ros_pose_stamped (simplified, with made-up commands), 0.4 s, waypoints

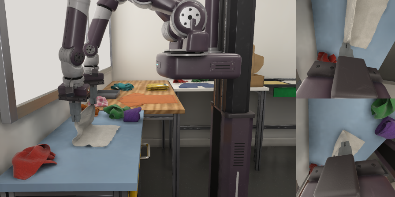R 432 -84 917, -1 -1 -100, -84 -55 1, 2. L 444 136 903, 6 -20 -98, -100 5 -7, 2. Base. Camera 183 993 1136, 0 -98 -19, -100 0 -1
right_pose: {position: {x: 0.4318, y: -0.0838, z: 0.9173}, orientation: {x: 0.879, y: -0.476, z: -0.001, w: 0.004}}
right_gripper: {position: 0.0016}
left_pose: {position: {x: 0.4440, y: 0.1363, z: 0.9030}, orientation: {x: 0.684, y: -0.721, z: 0.094, w: 0.048}}
left_gripper: {position: 0.0024}
base: {forward: 0.0000, left: 0.0000, turn_left: 0.000}

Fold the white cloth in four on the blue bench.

right_pose: {position: {x: 0.3817, y: -0.0786, z: 0.8937}, orientation: {x: 0.886, y: -0.463, z: -0.003, w: 0.001}}
right_gripper: {position: 0.0027}
left_pose: {position: {x: 0.4063, y: 0.1416, z: 0.8813}, orientation: {x: 0.680, y: -0.729, z: 0.053, w: 0.063}}
left_gripper: {position: 0.0032}
base: {forward: 0.0001, left: -0.0001, turn_left: 0.000}
